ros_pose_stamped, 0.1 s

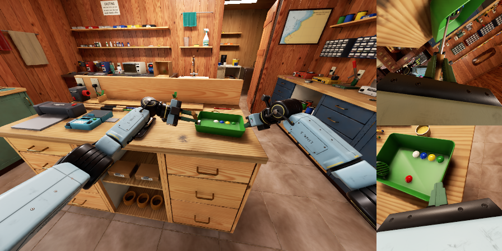R 692 -200 64, 65 29 -70, 40 -92 -1, 0. L 636 61 115, 18 -95 -27, 67 -8 74, 17. Camera 110 13 379, 86 12 -50, 14 -99 0
right_pose: {position: {x: 0.6915, y: -0.2000, z: 0.0642}, orientation: {x: -0.903, y: -0.185, z: -0.379, w: 0.083}}
right_gripper: {position: 0.0000}
left_pose: {position: {x: 0.6357, y: 0.0610, z: 0.1154}, orientation: {x: 0.719, y: 0.343, z: -0.152, w: 0.586}}
left_gripper: {position: 0.0167}

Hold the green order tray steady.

right_pose: {position: {x: 0.6915, y: -0.2004, z: 0.0617}, orientation: {x: -0.904, y: -0.185, z: -0.376, w: 0.082}}
right_gripper: {position: 0.0002}
left_pose: {position: {x: 0.6373, y: 0.0633, z: 0.1224}, orientation: {x: 0.719, y: 0.345, z: -0.148, w: 0.585}}
left_gripper: {position: 0.0000}
